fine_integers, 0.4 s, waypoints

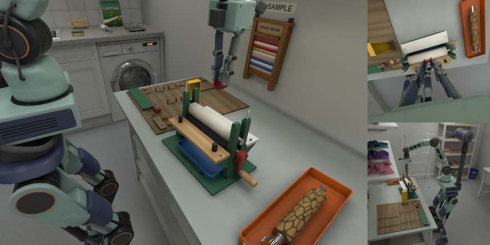R 478 -219 313, -1 1 -100, 9 -100 -1, 24. Base. Camera 121 -639 519, 41 72 -56, 88 -48 1
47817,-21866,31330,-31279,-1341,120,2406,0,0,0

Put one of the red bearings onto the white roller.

47960,-31176,30774,-31347,-1452,93,1442,-8,0,-1
